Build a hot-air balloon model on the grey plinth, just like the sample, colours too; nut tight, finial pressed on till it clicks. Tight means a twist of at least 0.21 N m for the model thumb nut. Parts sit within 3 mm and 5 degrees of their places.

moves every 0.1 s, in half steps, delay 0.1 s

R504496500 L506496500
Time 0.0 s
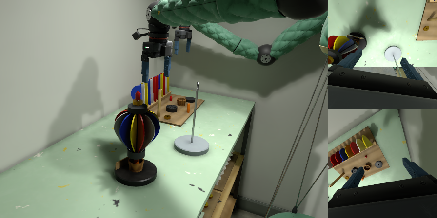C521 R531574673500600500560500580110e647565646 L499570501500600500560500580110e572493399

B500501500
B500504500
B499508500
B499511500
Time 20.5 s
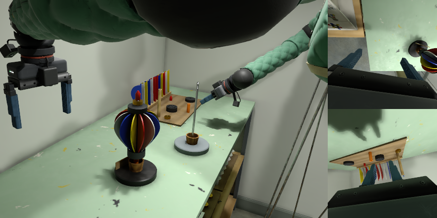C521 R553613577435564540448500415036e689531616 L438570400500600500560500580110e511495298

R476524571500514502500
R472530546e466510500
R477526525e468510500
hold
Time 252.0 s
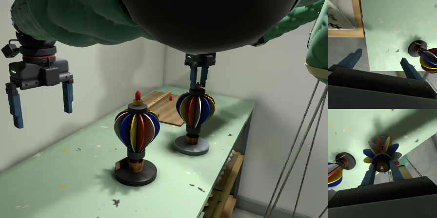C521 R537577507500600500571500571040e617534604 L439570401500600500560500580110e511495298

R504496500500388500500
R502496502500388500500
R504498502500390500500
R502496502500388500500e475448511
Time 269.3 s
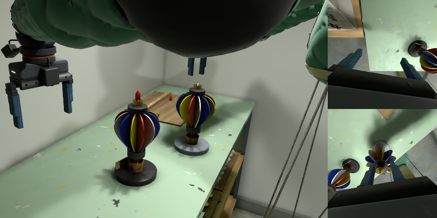C521 R535569523500600499584500555042e625528611 L439570401500600500560500580110e511496298

R487534629e560478531
R485538629500500502496e556478527
R485538625502500502500
R487538625
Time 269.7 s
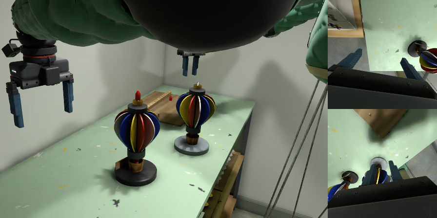C521 R532576546500600499584500554037e635524616 L439570401500600500560500580110e511495298

R485540627
R485542627
R487546627500500500503e520494507
R489548627500502500497e512494505
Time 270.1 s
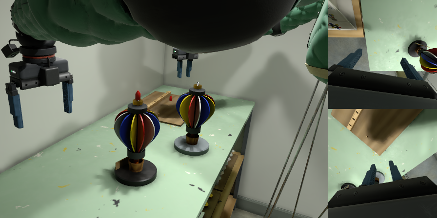C521 R528585572500600500584500554037e644523619 L439570401500600500560500580110e511495298

R487548625e506498502
R487548623e498504498
R487550623502500502500e490504497
R487552623
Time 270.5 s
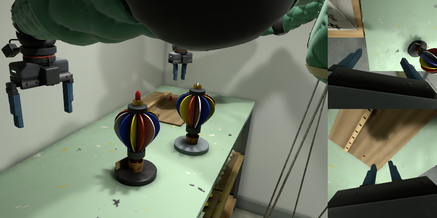C521 R525596598501600499585500553034e648521621 L439570401500600500560500580110e511495298

R486552619
R486554619
R486556615502500502503
R486556613
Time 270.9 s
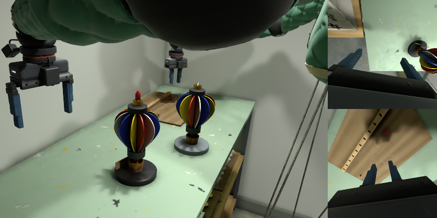C521 R521607624500600499585500553034e646523620 L439570401500600500560500580110e511495298

R489550593
R494546572502500500495e447514481
R496550538e453518479
R499550514e461524478
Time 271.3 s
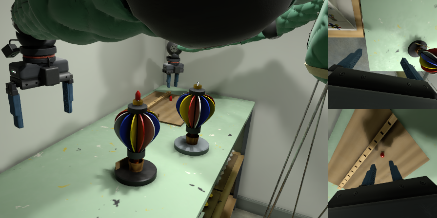C521 R519619642500600500585500553037e639526617 L439570401500600500560500580110e511495298

R502534498e471520482
R502510498
hold
hold
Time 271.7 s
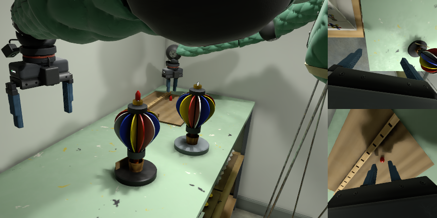C521 R519625642500600500585500553032e636528615 L439570401500600500560500580110e511494298

hold
hold
R502512500
R502530500
R504540500
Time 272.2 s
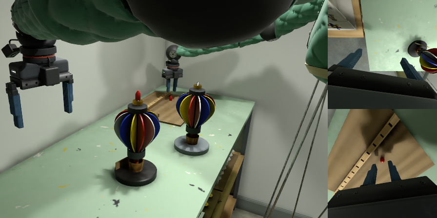C521 R518625642500600501585500553032e636529614 L439570401500600500560500580110e511495298

R504542500
R502538498
R502532500
R504516500
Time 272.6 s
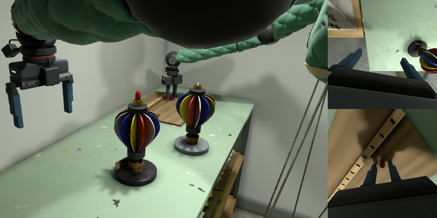C521 R518635642500600500585499553032e633533611 L439570401500600500560500580110e511495298

R504504500
hold
R502498500500500502468
hold
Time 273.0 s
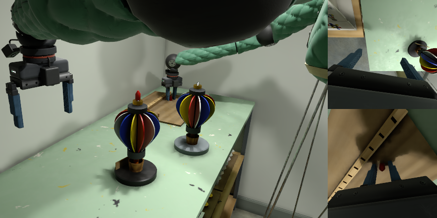C521 R519637642500600501585500553032e633534611 L439570401500600500560500580110e511495298

hold
hold
hold
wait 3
R504472500
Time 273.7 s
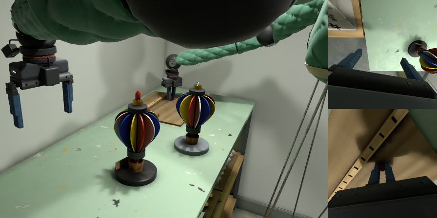C521 R518637642500600501585500553015e633534611 L439570401501600500560500580110e511495298

R504448496
R505438482e503476514
R508444460e507480514
R510442431e515484513
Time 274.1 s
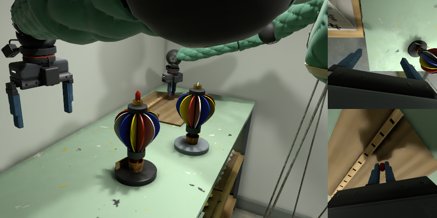C521 R519629641499600501585500553015e636531613 L439570401501600500560500580110e511495298

R515442407
R516438389
R518438387
R518440385498500498500
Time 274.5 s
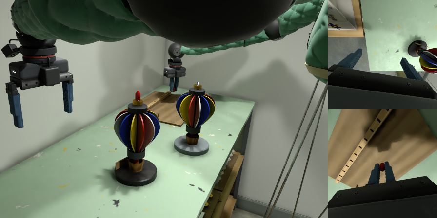C521 R521617623499600501585500553015e644527617 L439570401501600500560500580110e511495298

R518444387e496494502
R518444385e494494502
R518442385e490496501
R518444387e486502497
